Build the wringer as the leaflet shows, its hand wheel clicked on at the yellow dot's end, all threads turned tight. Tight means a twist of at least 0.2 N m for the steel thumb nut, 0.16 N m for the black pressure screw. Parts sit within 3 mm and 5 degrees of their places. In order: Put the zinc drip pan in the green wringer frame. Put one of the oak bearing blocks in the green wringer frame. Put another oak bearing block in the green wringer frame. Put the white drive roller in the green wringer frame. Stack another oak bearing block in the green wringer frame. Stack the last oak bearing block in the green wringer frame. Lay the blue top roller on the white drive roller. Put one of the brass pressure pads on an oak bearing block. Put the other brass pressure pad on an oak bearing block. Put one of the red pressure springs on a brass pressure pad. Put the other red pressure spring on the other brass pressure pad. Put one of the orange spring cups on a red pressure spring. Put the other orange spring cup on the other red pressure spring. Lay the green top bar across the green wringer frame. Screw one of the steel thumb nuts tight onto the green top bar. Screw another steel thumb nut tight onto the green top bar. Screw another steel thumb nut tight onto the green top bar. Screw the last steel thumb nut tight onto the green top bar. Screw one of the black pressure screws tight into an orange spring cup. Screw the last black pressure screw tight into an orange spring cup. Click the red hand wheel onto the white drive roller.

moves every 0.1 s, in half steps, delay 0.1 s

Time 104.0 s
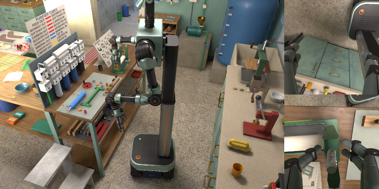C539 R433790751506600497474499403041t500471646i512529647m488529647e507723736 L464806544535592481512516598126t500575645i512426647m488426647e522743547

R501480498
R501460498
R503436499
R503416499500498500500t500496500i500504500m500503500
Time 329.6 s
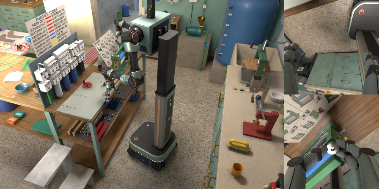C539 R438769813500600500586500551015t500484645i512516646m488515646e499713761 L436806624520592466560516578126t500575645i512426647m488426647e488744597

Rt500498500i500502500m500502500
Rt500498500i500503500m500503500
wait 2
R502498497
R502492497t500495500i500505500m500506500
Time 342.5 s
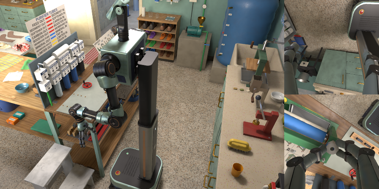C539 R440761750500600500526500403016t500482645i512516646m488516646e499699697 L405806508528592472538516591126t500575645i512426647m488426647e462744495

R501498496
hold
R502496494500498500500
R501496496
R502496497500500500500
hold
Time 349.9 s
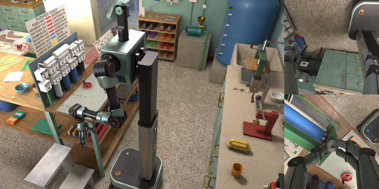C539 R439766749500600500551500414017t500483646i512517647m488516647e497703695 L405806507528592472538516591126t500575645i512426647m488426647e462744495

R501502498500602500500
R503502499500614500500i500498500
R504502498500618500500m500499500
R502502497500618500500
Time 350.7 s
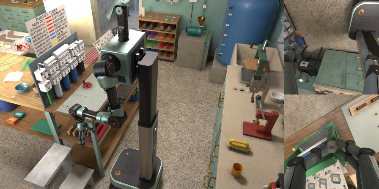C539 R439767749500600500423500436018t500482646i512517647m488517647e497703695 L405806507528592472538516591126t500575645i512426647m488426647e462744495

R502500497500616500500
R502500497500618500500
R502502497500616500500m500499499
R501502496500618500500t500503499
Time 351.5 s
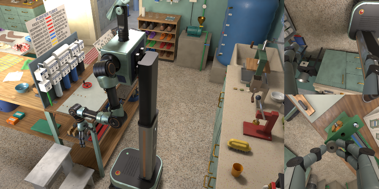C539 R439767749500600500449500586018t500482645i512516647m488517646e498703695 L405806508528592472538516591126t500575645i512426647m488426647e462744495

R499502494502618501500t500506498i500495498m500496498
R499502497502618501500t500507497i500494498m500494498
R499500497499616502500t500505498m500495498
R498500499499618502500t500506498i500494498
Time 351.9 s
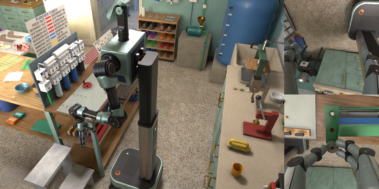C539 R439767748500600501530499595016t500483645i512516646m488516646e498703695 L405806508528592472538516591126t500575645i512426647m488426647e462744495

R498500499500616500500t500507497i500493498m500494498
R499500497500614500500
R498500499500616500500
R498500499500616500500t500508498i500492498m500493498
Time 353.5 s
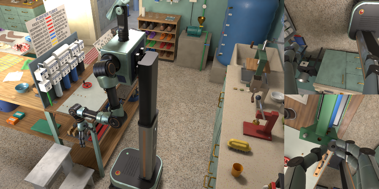C539 R438766749500600500597500524017t500482645i512517647m488517646e498703695 L405806508529592472538516591126t500575645i512426647m488426647e462744495

R505496496500384500500t500498500m500502500
R505496496500384500500
R505496496500384500500i500501500
R502496497500386500500m500501501
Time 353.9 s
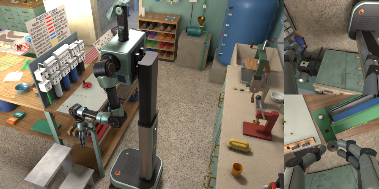C539 R439765748500600500545500589022t500480645i512519647m488519646e499702696 L405805508528592472538516591126t500575645i512426647m488426647e462744495

R502498497500386500500
R504498498500386500500
R504496498500386500500
R504496498500386500500
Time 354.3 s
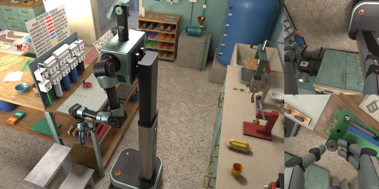C539 R439765748500600500463500593023t500480645i512520647m488520647e499701696 L405806508528592472538516591126t500575645i512426647m488426647e462744495

R504498498500388500500t500502501i500497500m500496500
R503498499500386500500t500506498i500495498m500494498
R502498501500386500500t500502500i500497500m500497500
R500496500500386500500t500507497i500494498m500494498
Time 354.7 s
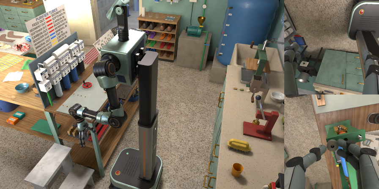C539 R440765749500600500405500533019t500481645i512518646m488517647e499701696 L405806508528592472538516591126t500575645i512426647m488426647e462744495

R501496498500388500500t500499501i500500501m500501501
R501498498500386500500
R501498498502384501500m500502501
R501496498502386501500
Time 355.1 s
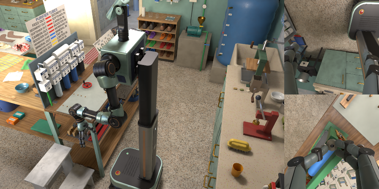C539 R439765749500600499413500451014t500484645i512515646m488515646e498702696 L405806508528592472538516591126t500575645i512426647m488426647e462744495

R501496498501384498500
R499500497501384498500
R499502497500388500500
R499504497500386500500
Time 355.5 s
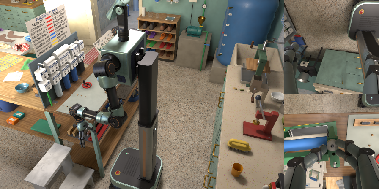C539 R439765749500600500480500402016t500483645i512516647m488516647e498702696 L405806508528592472538516591126t500575645i512426647m488426647e462744495

R499508497500384500500
R499508497500422500500
R501504498502506501500
R503502499502582501500
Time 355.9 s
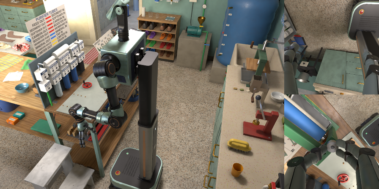C539 R439767749500600500552500415017t500482645i512517647m488516647e497704695 L405806507528592472538516591126t500575645i512426647m488426647e462744495

R503502499500610500500
R503502499500616500500t500501500
R502502497500618500500
R502502497500618500500i500499500
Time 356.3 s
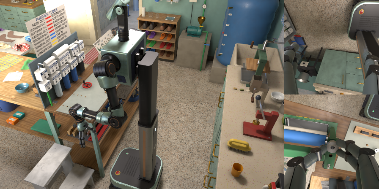C539 R439767749500600500486500401018t500482645i512517647m488517647e497703695 L405806507528592472538516591126t500575645i512426647m488426647e462744495

R502502497502616501500
R502502497502616501500i500499500
R502502497499618502500t500502500
R502502497499618502500
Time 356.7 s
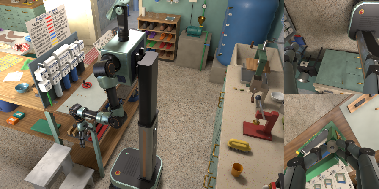C539 R440767749500600501416501445018t500482646i512517647m488517647e498703695 L405806507528592472538516591126t500575645i512426647m488426647e462744495

R502502497500620500500m500499499
R501502496500618500500
R501502496500616500500t500502499m500498499
R501502496500620500500i500499500
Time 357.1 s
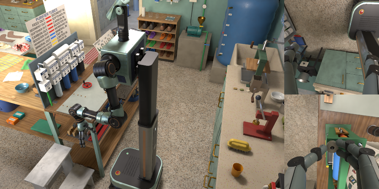C539 R439767749500600500404500527017t500482646i512516647m488517646e498703695 L405806507528592472538516591126t500575645i512426647m488426647e462744495

R501502496500618500500
R501502496500618500500t500503499m500498500
R499502497500616500500
R499502497500616500500
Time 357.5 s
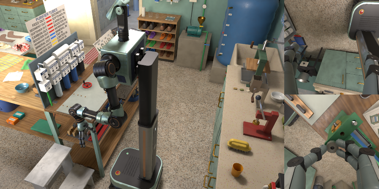C539 R439767748500600500459500591017t500482646i512517647m488517646e498703695 L405806508528592472538516591126t500575645i512426647m488426647e462744495

R499502497500616500500i500498500
R499502497500618500500
R499502497500618500500
R499502497500618500500i500498499
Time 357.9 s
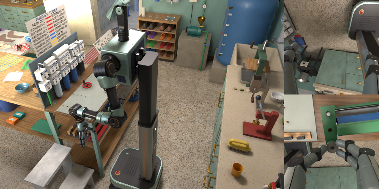C539 R439767749500600500540500591017t500482646i512516647m488517647e498703695 L405806508528592472538516591126t500575645i512426647m488426647e462744495

R499502497500616500500m500497499
R499502497500618500500
R500502500500620500500
R500502500500618500500
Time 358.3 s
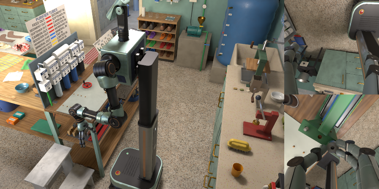C539 R439767749500600500595500530017t500482645i512517646m488517647e497704695 L405806508528592472538516591126t500575645i512426647m488426647e462744495

R501500498502608501500i500498500
R501502498502568501500
R499502497500528500500
hold
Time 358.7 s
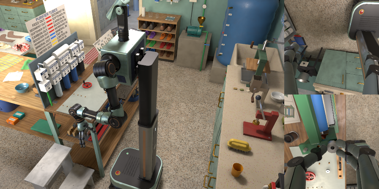C539 R439767749500600500592500460017t500483645i512517646m488517647e497704695 L405806508528592472538516591126t500575645i512426647m488426647e462744495

hold
R499496497499452502500t500499500i500501500m500500499
R501490496499402502500m500501500
R501488496502384501500t500498500i500501500
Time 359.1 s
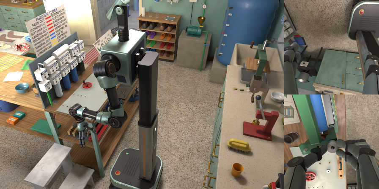C539 R439767749500600500596500470017t500483645i512518647m488517646e497704695 L405806508528592472538516591126t500575645i512426647m488426647e462744495

R501490496500386500500t500498500i500502500m500502501
R503492495500384500500t500498500m500502500
R503494495500386500500t500498500m500502500
R503496495500386500500
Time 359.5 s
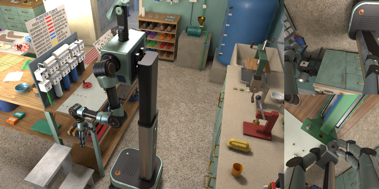C539 R438766749500600500584500554021t500480645i512519647m488518647e498702696 L405806508529592472538516591126t500575645i512426647m488426647e462744495

R503498495500384500500
R505498496500384500500
R504496498500386500500
R504496498500384500500
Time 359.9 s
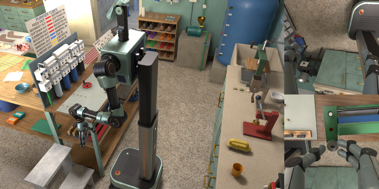C539 R439766748500600500516500599023t500479646i512520647m488519647e499702696 L405806508528592472538516591126t500575645i512426647m488426647e462744495

R504496498500386500500
R502498497500384500500
R501498498500384500500
R503498499500384500500t500502499i500498499m500499499
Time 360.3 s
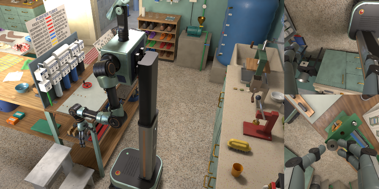C539 R439765748500600500436500577023t500479646i512520647m488519647e499702696 L405806508528592472538516591126t500575645i512426647m488426647e462744495

R503496499500386500500t500512496i500491497m500492497
R503496499500386500500t500502500i500498500m500499500
R501498498500386500500t500512496i500491497m500491498
R501498498500386500500t500498501i500501501m500502501
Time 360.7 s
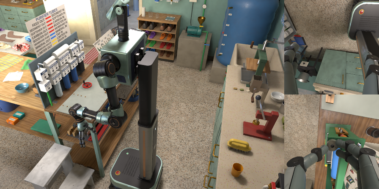C539 R440765749500600500400500502012t500486643i512515645m488515645e499702696 L405806508528592472538516591126t500575645i512426647m488426647e462744495

R501498498500386500500t500509497i500493498m500494498
R500496500500384500500t500494503i500504502m500503502
R498496499500384500500
R499498497500388500500
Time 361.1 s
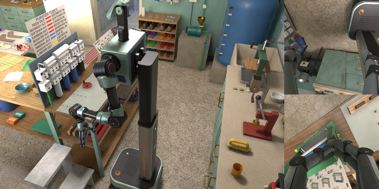C539 R439765749500600500434500425005t500490643i512512645m488513645e498702696 L405806508528592472538516591126t500575645i512426647m488426647e462744495

R501502498500384500500
R501504498500386500500
R499506497502388501500
R501508496502394501500
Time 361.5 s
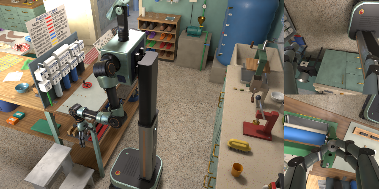C539 R439766750500600499513499401016t500483646i512516647m488516647e497703695 L405806508528592472538516591126t500575645i512426647m488426647e462744495

R502506497500462500500
R503504499500550500500i500499500
R503502499500602500500
R504502498500618500500
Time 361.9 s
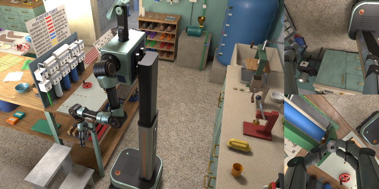C539 R439767749500600500538500407017t500482646i512517647m488517647e497703695 L405806507528592472538516591126t500575645i512426647m488426647e462744495

R504502498500618500500
R502502497500618500500i500499500
R502502497500618500500m500499499
R502502497500616500500t500501499i500499500
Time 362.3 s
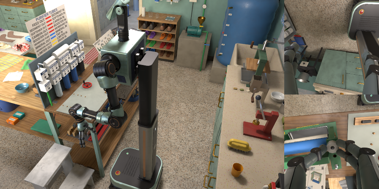C539 R439767749500600500455500411018t500482646i512517647m488517647e497703695 L405806507528592472538516591126t500575645i512426647m488426647e462744495

R502502497500616500500
R502500497500618500500t500502499i500499500
R502500497500616500500
R502500497500618500500i500498499
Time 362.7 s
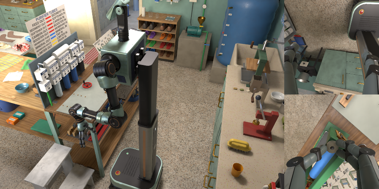C539 R440767749500600500403500474018t500482645i512517647m488517646e498703695 L405806508528592472538516591126t500575645i512426647m488426647e462744495

R502500497500616500500t500506498i500495499m500496499
R502500497503616499500t500511496i500492497m500492497
R501500498500616500500t500513495i500490497m500489497
R501500498500614500500t500511496i500491497m500490497
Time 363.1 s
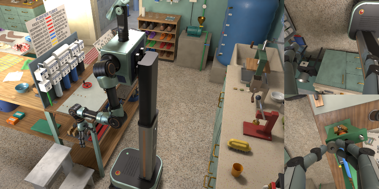C539 R439768748500600500418500558017t500483645i512515646m488517646e498703695 L405806507529592472538516591126t500575645i512426647m488426647e462744495

R501500498500616500500i500492497m500491497
R502500497500614500500t500509497i500493498m500492498
R502500497500616500500t500508497i500494498m500493498
R502500497500614500500
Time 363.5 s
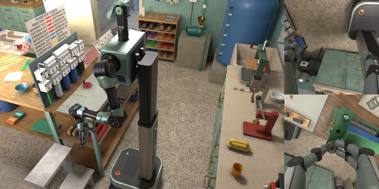C539 R439768748500600500490500600015t500483645i512515646m488517646e498703695 L405806508529592472538516591126t500575645i512426647m488426647e462744495

R499500497500612500500t500507498i500495498m500494498
R499500497500614500500t500506498
R501500496500616500500
R501500498500616500500
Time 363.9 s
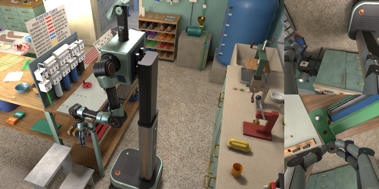C539 R439768749500600500568500573016t500483645i512515646m488517646e497704695 L405806508528592472538516591126t500575645i512426647m488426647e462744495

R501500498500614500500
R499500497500616500500
R499500497500614500500
R499500497500588500500
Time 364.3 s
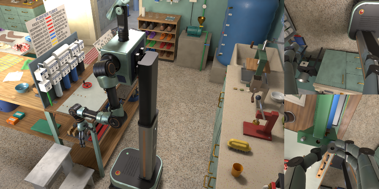C539 R439768749500600500600500496016t500483645i512515646m488517646e497704695 L405806508528592472538516591126t500575645i512426647m488426647e462744495

R501500496500544500500
Rt500507498
hold
R499500497500500500500m500493498
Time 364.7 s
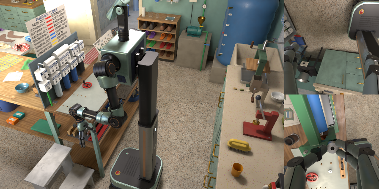C539 R439768749500600500590500457016t500483645i512515646m488517646e497704695 L405806508528592472538516591126t500575645i512426647m488426647e462744495

hold
hold
R499496494500450500500t500503499i500497499m500497499
R499490494500400500500t500500499i500499500m500499500
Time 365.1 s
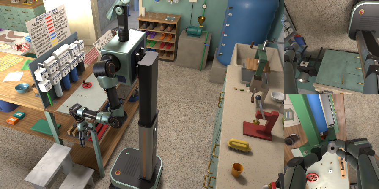C539 R439768749500600500590500457016t500483645i512515646m488517646e496704695 L405806508528592472538516591126t500575645i512426647m488426647e462744495

R499488494499382502500t500498500i500501500m500502500
R502486494499382502500t500497500i500502500m500503500
R502490494500386500500
R503496495502384501500i500503500
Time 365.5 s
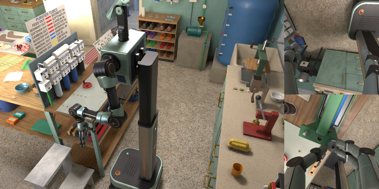C539 R438766749500600500594500534018t500482645i512516646m488518646e497703695 L405806508529592472538516591126t500575645i512426647m488426647e462744495

R505498496500388500500
R505496496500386500500t500499500
R502496497500384500500
R502498497500386500500
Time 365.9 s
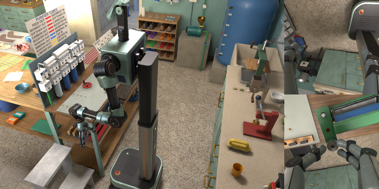C539 R439766748500600500536500593022t500480645i512519646m488520646e498702696 L405805508528592472538516591126t500575645i512426647m488426647e462744495

R502498497500388500500
R504496498500384500500i500501500
R504496498500384500500
R504498498500386500500
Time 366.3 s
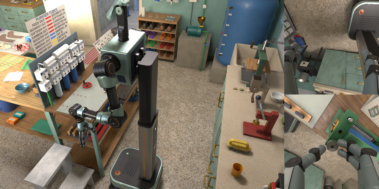C539 R439766748500600500453500589023t500479645i512519646m488520646e499702696 L405806508529592472538516591126t500575645i512426647m488426647e462744495

R503498499500384500500t500501500i500499500m500499500
R503496499500386500500t500511497i500492498m500491498
R501496498500384500500t500502500i500499500m500499500
R501498498500386500500t500511496i500491497m500491497
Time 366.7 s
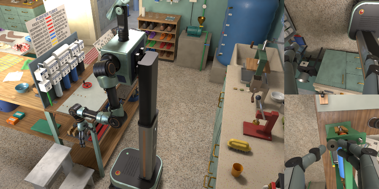C539 R440766749500600500403500523019t500482645i512518646m488518646e499702696 L405806508528592472538516591126t500575645i512426647m488426647e462744495

R500498500500384500500t500498501i500501500m500501500
R500496500500384500500t500507497i500494498m500493498
R501496498500386500500t500496502i500503501m500502501
R501498498500386500500t500504499i500497500m500497500
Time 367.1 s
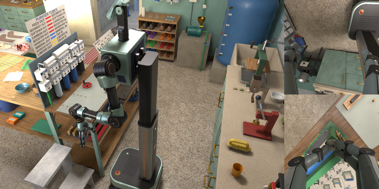C539 R439766749500600500419500441009t500487643i512514645m488513645e498702696 L405806508528592472538516591126t500575645i512426647m488426647e462744495

R501498498500384500500t500494503i500503502m500504502
R499500497500388500500
R499504497502386501500
R499508497502384501500i500502501m500503501
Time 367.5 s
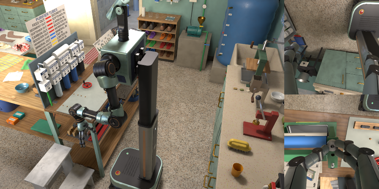C539 R439766749500600500490500401012t500485645i512514646m488513646e498703696 L405806508528592472538516591126t500575645i512426647m488426647e462744495

R502512497501394498500i500502501m500504501
R503514499501464498500
R503512502500552500500i500503502m500501500
R503512502499600502500i500504503
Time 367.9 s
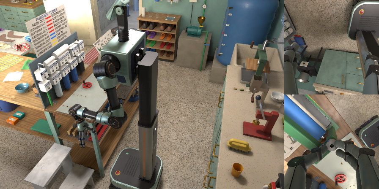C539 R439766749500600500551500414015t500483645i512514644m488516647e497703695 L405806507528592472538516591126t500575645i512426647m488426647e462744495

R502512501499614502500i500506504
R501512498500616500500
R501512498500618500500i500508505
R501512498502618501500i500509505
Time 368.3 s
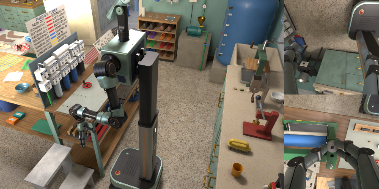C539 R440766749500600500476500403014t500483645i512512644m488517646e497703695 L405806507528592472538516591126t500575645i512426647m488426647e462744495

R501512498502618501500i500510505
R501512498500620500500i500511505
R500512500499618502500i500512505
R500512500500618500500i500513505
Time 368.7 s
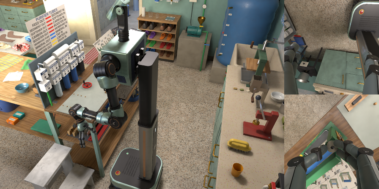C539 R440766749500600500411500455014t500483645i512512645m488517646e498703695 L405806507528592472538516591126t500575645i512426647m488426647e462744495

R501512498500618500500i500514506
R501514498500618500500i500514506
R501514498500618500500i500515506
R501514498500616500500i500516506
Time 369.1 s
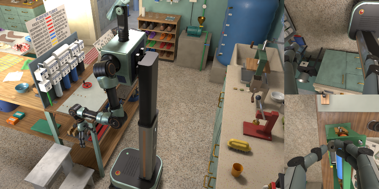C539 R440766748499600500407499538014t500483645i512512645m488517646e499702696 L405806507528592472538516591126t500575645i512426647m488426647e462744495

R500514500498618499500i500517505
R500514500498616499500i500517505
R500516500498616499500i500517505
R502516501498618499500i500518505
